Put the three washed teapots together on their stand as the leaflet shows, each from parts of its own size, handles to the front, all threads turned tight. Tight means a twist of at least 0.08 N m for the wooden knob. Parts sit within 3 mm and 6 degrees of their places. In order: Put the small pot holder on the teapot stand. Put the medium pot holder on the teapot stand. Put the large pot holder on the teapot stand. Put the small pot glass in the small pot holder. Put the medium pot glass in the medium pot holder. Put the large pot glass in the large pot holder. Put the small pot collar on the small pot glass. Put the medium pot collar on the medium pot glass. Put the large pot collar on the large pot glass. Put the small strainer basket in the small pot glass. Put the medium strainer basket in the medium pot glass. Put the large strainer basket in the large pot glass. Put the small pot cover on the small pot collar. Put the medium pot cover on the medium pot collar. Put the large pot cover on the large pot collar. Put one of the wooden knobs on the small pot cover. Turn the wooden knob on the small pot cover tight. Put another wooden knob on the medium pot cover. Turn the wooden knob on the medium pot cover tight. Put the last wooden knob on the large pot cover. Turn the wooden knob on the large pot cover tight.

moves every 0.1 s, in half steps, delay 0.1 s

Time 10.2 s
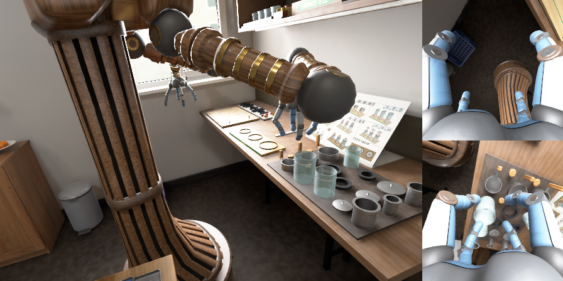C523 R575594466500600499598500481079t500450679i549500678m500549678r451500678e554533365 L434592658500600500596500528195t500610679i610500679m500390679r390500679e500532579

R476500526502518501500e508518525
R483500517
R490498510
R493498505
hold
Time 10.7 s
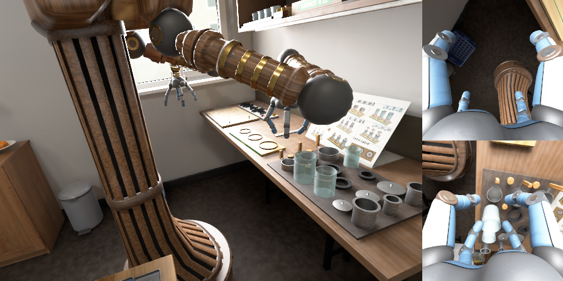C523 R569595472499600500595501468079t500450679i549500678m500549678r451500678e556536370 L433592658500600500596500528195t500610679i610500679m500390679r390500679e500532579

hold
R497498500
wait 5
R496498499 L496498499
hold
hold
hold
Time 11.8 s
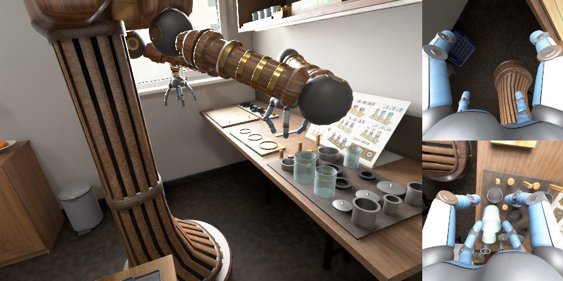C523 R569595473499600500595501468079t500450679i549500678m500549678r451500678e556537370 L433592657500600500596500528195t500610679i610500679m500390679r390500679e500532579

R501526498
R504554495
R505576494e483528499
R508584494500500497500e483528499
R505572494e483528502
